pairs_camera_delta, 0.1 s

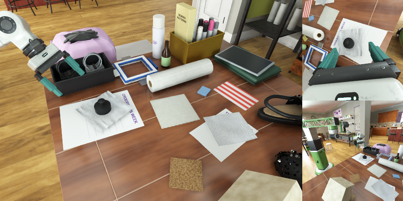R -272 -62 669, 61 70 38, -53 71 -46, 94. Camera 560, 0 -73 -68

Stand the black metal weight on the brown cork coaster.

position x=+11 y=+5 z=+12 rotation rx=-3.5 ry=-5.5 rz=-6.5
